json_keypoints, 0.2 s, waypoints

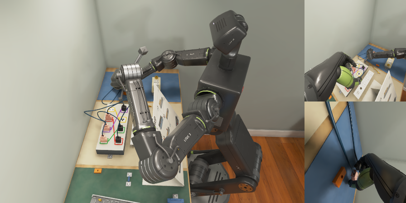R 654 -134 814, 4 -74 -67, 100 5 0, 29, tips 14 17 125, 15 77 125, 6 44 75, -10 41 65, -21 39 59. L 367 221 1191, -7 -50 -86, -99 12 1, 23, tips 15 -21 124, 15 -74 126, 6 -43 75, -10 -40 66, -21 -39 59. Base. Camera -23 814 1768, 31 -65 -70, -90 -44 1
{"right": {"points": [649.2, -44.8, 894.7, 629.3, -134.9, 814.2, 678.2, -132.5, 814.4], "thumb": [14.4, 16.7, 124.6], "index": [15.3, 77.5, 125.4], "middle": [6.3, 43.6, 74.5], "ring": [-9.8, 40.7, 65.5], "little": [-21.4, 39.3, 59.4]}, "left": {"points": [376.5, 281.5, 1294.7, 346.2, 223.9, 1191.6, 388.7, 218.6, 1191.0], "thumb": [15.0, -20.6, 124.2], "index": [15.2, -73.5, 125.6], "middle": [6.4, -43.3, 74.6], "ring": [-9.5, -39.9, 66.3], "little": [-21.0, -38.9, 59.4]}, "base": [0.0, 0.0, 0.000]}

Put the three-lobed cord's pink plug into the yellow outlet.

{"right": {"points": [649.1, -46.3, 894.5, 629.3, -136.3, 813.9, 678.1, -134.0, 814.1], "thumb": [15.2, 16.3, 124.0], "index": [15.4, 77.5, 125.4], "middle": [6.3, 43.6, 74.6], "ring": [-9.9, 40.8, 65.6], "little": [-20.9, 39.3, 59.0]}, "left": {"points": [376.1, 281.5, 1295.0, 346.0, 224.0, 1191.9, 388.2, 218.7, 1191.3], "thumb": [15.2, -20.9, 124.3], "index": [15.2, -72.9, 125.9], "middle": [6.4, -43.4, 75.0], "ring": [-9.5, -39.9, 66.5], "little": [-20.8, -38.9, 59.4]}}
